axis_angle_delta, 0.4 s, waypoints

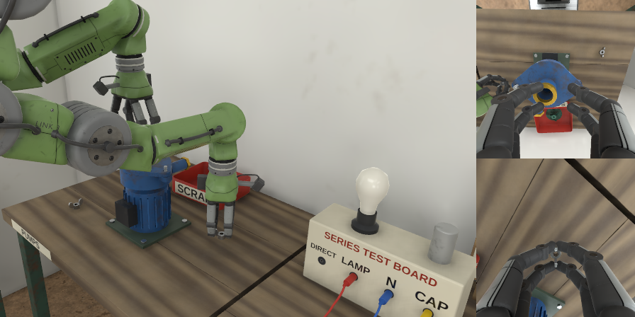R 485 -202 51, 0 0 -100, -82 -57 0, 0, tips 19 -5 145, 18 7 146, -18 6 146, -18 -7 145. L 437 21 236, 2 -1 -100, 4 100 -1, 37, tips 18 26 146, 18 -27 146, -18 -27 147, -18 27 146. Base. Camera -141 -732 576, 73 57 -39, 63 -78 4

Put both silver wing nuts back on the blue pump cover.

right position: -0.1 0.1 0.1; rotation: -0.93 -0.36 0.01 0.1; thumb: 0.0 3.3 -2.5; index: 0.0 -4.7 -4.2; middle: 0.0 -4.6 -4.1; ring: 0.0 4.6 -4.1
left position: -3.7 10.7 0.0; rotation: 0.02 -0.66 0.75 1.0; gripper: 0.0; thumb: 0.0 -2.3 -0.7; index: 0.0 3.2 -1.1; middle: 0.0 3.2 -1.1; ring: 0.0 -3.1 -1.0
base: 0.0 0.0 0.0
